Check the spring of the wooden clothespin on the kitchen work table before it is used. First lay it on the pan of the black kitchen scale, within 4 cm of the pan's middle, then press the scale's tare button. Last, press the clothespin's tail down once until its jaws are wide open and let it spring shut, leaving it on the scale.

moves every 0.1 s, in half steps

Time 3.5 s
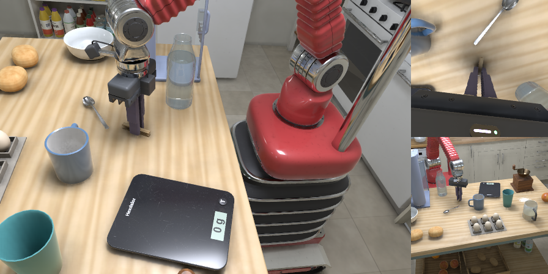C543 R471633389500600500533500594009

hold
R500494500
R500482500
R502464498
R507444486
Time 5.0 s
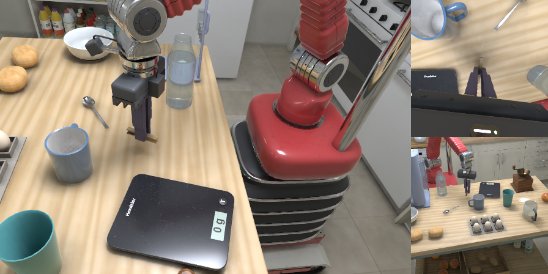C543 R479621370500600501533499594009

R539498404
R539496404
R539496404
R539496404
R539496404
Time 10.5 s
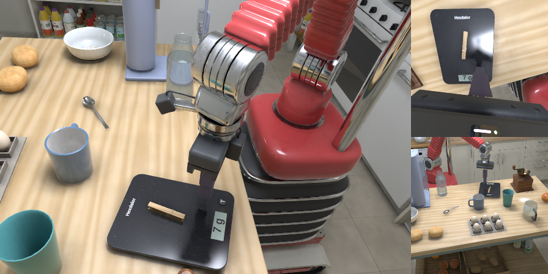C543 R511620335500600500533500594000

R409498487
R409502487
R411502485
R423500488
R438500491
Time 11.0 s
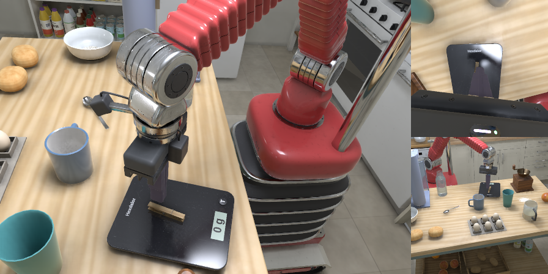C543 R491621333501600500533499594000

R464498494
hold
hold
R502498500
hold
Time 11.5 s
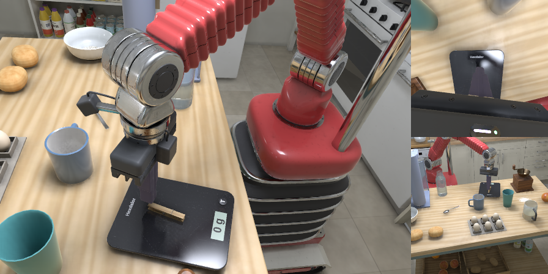C543 R487621332500600500533500594000

R502504500
R502514500
R502522500
R500520500
R500516500
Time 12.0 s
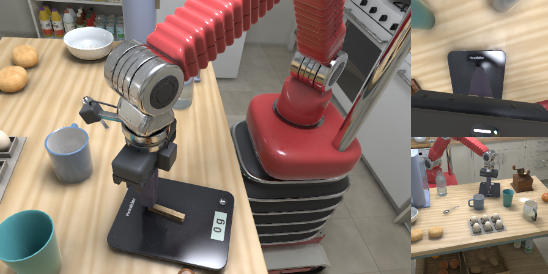C543 R487625332500600500533500594000

R500514502
R502514502
R502516500
R502514500
hold
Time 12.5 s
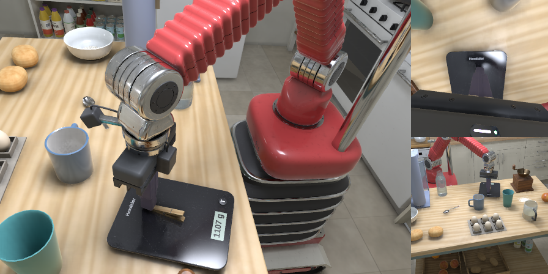C543 R487627332500600500533500594000

hold
R502486500
R502460500500500500540
R500434500500500500540
R500422500500500500540
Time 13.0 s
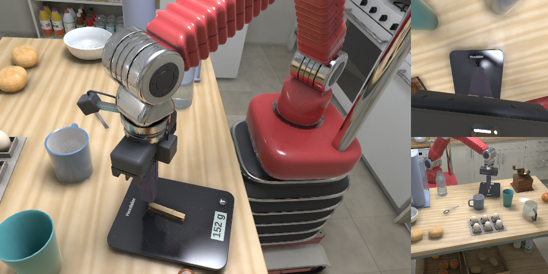C543 R487619332500600500533500594000

R500416498500500500540
R500418498500500500540
R500432500502500500540
R500448500502500500540
R500472500500500500540
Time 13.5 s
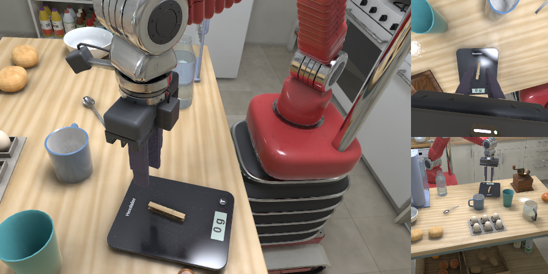C543 R487602332500600500533500594037

R500488500500500500540
R500498500500500500540
R502498500500500500540
R502498502500500500540
R500498500500500500540
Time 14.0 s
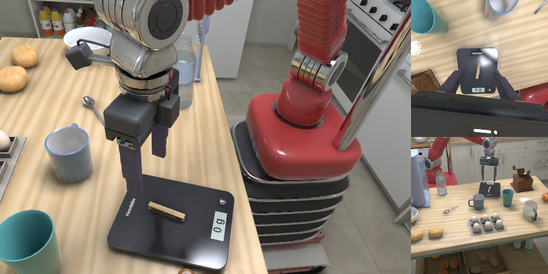C543 R487602332500600500533500594078

R500498500500500500540
R500498500500500500540
R502496500500500500532
R500498500
hold
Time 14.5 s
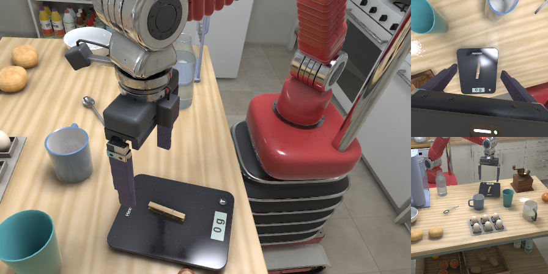C543 R487602332500600500533500594127

hold
hold
hold
hold
hold
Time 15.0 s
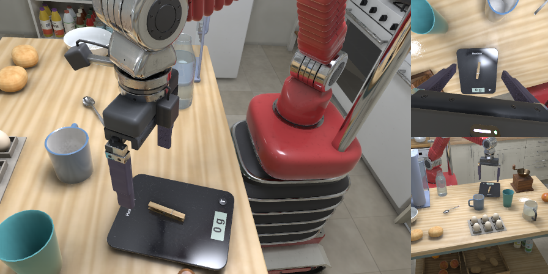C543 R487602332500600500533500594128

hold
hold
hold
hold
hold
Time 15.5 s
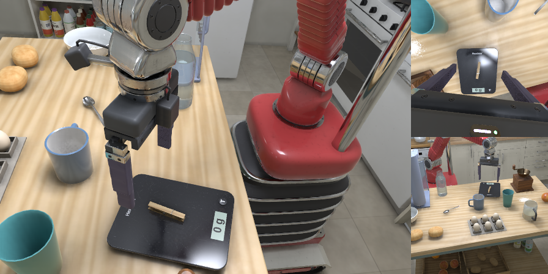C543 R487602332500600500533500594128

hold
hold
hold
hold
hold
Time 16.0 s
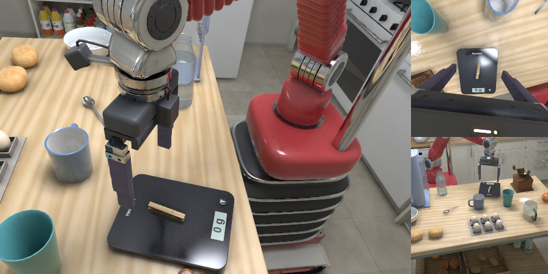C543 R487602332500600500533500594128

done
